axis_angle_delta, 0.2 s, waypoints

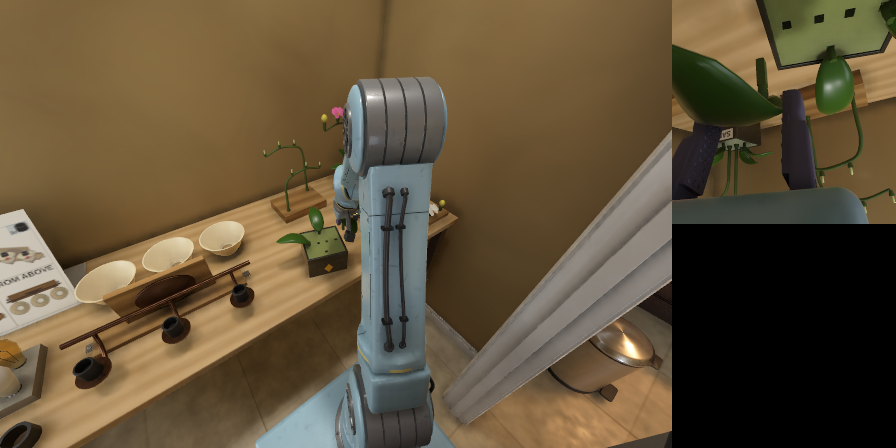R 485 -217 186, 36 -9 -93, 25 97 0, 44. Camera 9 136 696, 61 -43 -66, -58 -82 0

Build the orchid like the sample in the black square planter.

position: -1.7 5.4 -0.1; rotation: -0.20 0.14 -0.97 2.1; gripper: 3.4
